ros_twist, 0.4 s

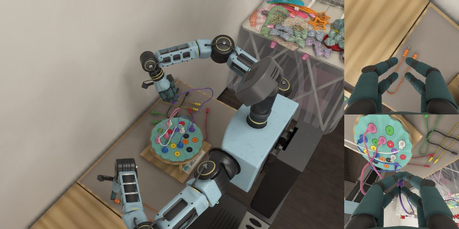R 456 -64 289, -42 -16 -89, 56 -82 -11, 0, tips 19 -2 131, 19 7 132, -19 5 132, -19 -11 132. L 406 377 139, 20 14 -97, 58 -81 0, 14, tips 19 15 131, 19 -15 131, -19 -15 131, -19 15 131. Base. Camera -92 681 1360, 36 -49 -79, -80 -60 0

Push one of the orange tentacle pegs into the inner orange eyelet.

right_twist: {linear: {x: -0.060, y: 0.045, z: -0.186}, angular: {x: -0.29, y: 0.05, z: 0.44}}
right_gripper: {position: 0.000}
right_thumb: {thumb_x: 0.000, thumb_y: 0.000, thumb_z: 0.000}
right_index: {index_x: 0.000, index_y: 0.000, index_z: 0.000}
right_middle: {middle_x: 0.000, middle_y: 0.000, middle_z: 0.000}
right_ring: {ring_x: 0.000, ring_y: 0.000, ring_z: 0.000}
left_twist: {linear: {x: 0.034, y: 0.011, z: -0.108}, angular: {x: 0.17, y: -0.34, z: -0.57}}
left_gripper: {position: 0.014}
left_thumb: {thumb_x: 0.000, thumb_y: 0.000, thumb_z: 0.000}
left_index: {index_x: 0.000, index_y: 0.000, index_z: 0.000}
left_middle: {middle_x: 0.000, middle_y: 0.000, middle_z: 0.000}
left_ring: {ring_x: 0.000, ring_y: 0.000, ring_z: 0.000}
cmd_vel: {linear: {x: 0.000, y: 0.000}, angular: {z: 0.000}}
